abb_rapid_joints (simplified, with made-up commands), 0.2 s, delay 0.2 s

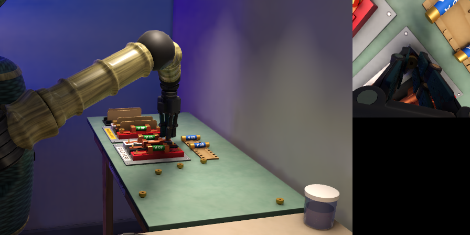R joints 114 -10 57 67 -51 -69 38, 773 295 56, 0 0 -100, 42 -91 0, 18. Torso joints 563. Base. Camera -19 -1398 621, 42 87 -26, 90 -43 3
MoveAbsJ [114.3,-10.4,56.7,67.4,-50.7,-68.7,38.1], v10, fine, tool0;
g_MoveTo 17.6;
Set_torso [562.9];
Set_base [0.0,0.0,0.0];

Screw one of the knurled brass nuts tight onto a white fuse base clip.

MoveAbsJ [119.2,-13.9,48.9,67.6,-40.8,-64.4,86.0], v200, fine, tool0;
g_MoveTo 0.0;
Set_base [0.1,0.0,0.0];
